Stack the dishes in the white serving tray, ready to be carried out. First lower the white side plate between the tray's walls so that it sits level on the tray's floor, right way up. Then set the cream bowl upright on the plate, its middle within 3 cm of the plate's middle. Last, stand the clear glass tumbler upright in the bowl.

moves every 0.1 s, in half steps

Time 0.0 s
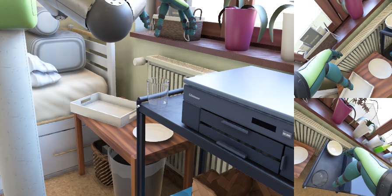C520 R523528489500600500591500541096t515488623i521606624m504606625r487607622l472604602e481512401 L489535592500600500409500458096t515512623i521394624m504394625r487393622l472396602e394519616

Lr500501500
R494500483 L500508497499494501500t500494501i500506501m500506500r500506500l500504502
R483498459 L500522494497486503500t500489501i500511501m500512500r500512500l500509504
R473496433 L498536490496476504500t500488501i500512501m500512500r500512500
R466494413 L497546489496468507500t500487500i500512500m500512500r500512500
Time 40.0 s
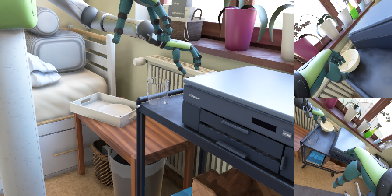C520 R497524422500600500591500541096t515488623i521606624m504606625r487607622l472604602e421444354 L544567517537593498407538505033t515477624i521429625m504429626r488429622l473427609e439525577

L516538498
L518548498
L518548498e505508474
L518544501e506504476
L516536498
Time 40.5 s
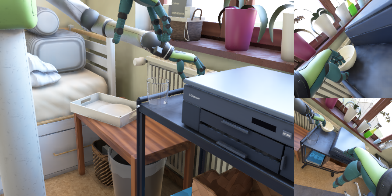C520 R497524422500600500591500541096t515488623i521606624m504606625r487607622l472604602e421444354 L548579517537593498407537506033t515477624i521429625m504429626r488429622l473427609e440527570

L508524500
hold
hold
hold
Lt500495500i500504500m500506500r500506500l500505500
L500500500
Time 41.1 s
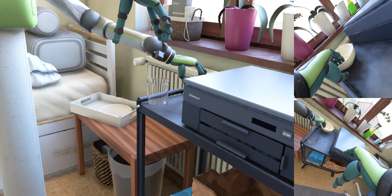C520 R497524422500600500591500541096t515488623i521606624m504606625r487607622l472604602e421444354 L549582517537593498407538506031t515476624i521430625m504430626r488430622l473428609e440528568

Lt500495500i500504500m500506500r500506500l500505500
Lt500496500i500504500m500506499r500506500l500499500
Lt500496500i500504500m500506500r500506500l500499500
Lt500496500i500504500m500505500r500506500
Lt500496500i500504500m500505500r500506499
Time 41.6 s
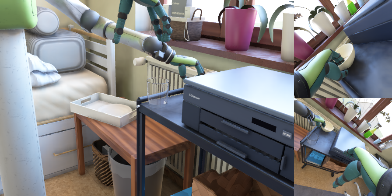C520 R497524422500600500591500541096t515488623i521606624m504606625r487607622l472604602e421444354 L549582517537593498407538506016t515469624i521437625m504440626r488439622l473430609e440528568

Lt500496500i500504500m500506500r500501499
Lt500496500i500505500m500505500
Lt499496500i500505500m500505500
Lt499501500i500505500m500501500
Li500505500
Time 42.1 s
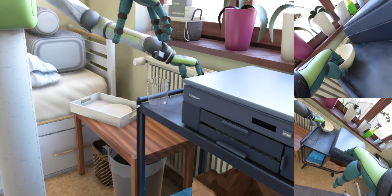C520 R497524422500600500591500541096t515488623i521606624m504606625r487607622l472604602e421444354 L549582517538593498407538506007t515466625i521444625m504445626r488440622l473430609e440528568

Li500505500
Lt500497500i500501500m500503499
Lt502484495i499507497m501506497r500501500
Lt503472489i499513494m501509496r500503499l500501500
Lt504466483i499518491m501511494r500504499l500502500
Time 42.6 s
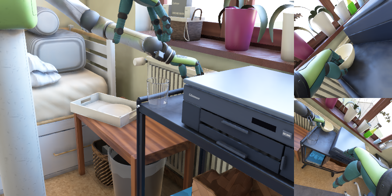C520 R497524422500600500591500541096t515488623i521606624m504606625r487607622l472604602e421444354 L549582517538593498408538506002t515463624i521447625m504446626r488441621l473430609e440528568

Lr500504498
L499494499m500512494l500502500
L500484500499500499500t505470486i503517492r500503499
L500468503498500496500t504471486i503518492l500502500
L499450501498500487500
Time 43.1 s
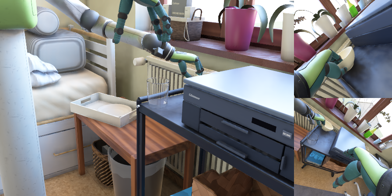C520 R497524422500600500591500541096t515488623i521606624m504606625r487607622l472604602e421444354 L549577517541591497409541506000t517460623i520447625m502448625r487443621l473433609e440528570

L497444500500500483500
L499444499500500483500
L499458499498500487500t500473487i499519491r501503499l500502500e496498513
L499478499
hold
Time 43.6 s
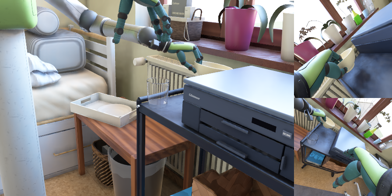C520 R497524422500600500591500541096t515488623i521606624m504606625r487607622l472604602e421444354 L549567517550587496414550505000t517460623i522447625m502449625r488444620l473434609e438528574

hold
L482492519501498499500
L462484541t498472486m503509495l500502500
L442484561501496499500
L430486571501496499500e440502578
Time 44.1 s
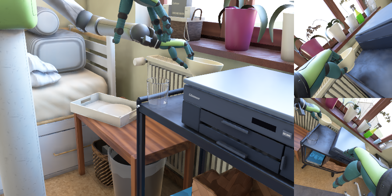C520 R497524422500600500591500541096t515488623i521606624m504606625r487607622l472604602e421444354 L540564527550587498413550504000t517460623i522447625m505449625r488444620l473435609e431529583

L424492577500496500500e432498581
L423498581499494499500e426496576
L426508578
L424516580501496499500t497473486
L426524576500494500500
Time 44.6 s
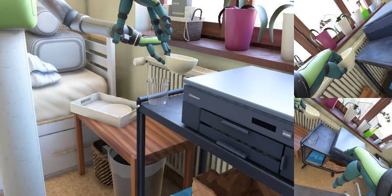C520 R497524422500600500591500541096t515488623i521606624m504606625r487607622l472604602e421444354 L519566548550586501414550500000t517460623i522447625m505449625r488444620l473435609e410528602

L427532574500494500500e416494545
L431540573501494499500e420490538
L433548571
L433554568500496500500t496473487i498518491l500502499
L434556567500494500500
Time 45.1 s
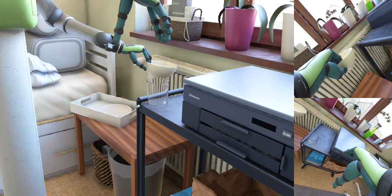C520 R497524422500600500591500541096t515488623i521606624m504606625r487607622l472604602e421444354 L499579568550587503413550496000t517460623i520447625m505449625r488444620l473436609e388527611

L435558568500494500500
L435558568500494497500e432496508
L435558565500494497500t497473487i501519491
L435558565
L437558567501496499500
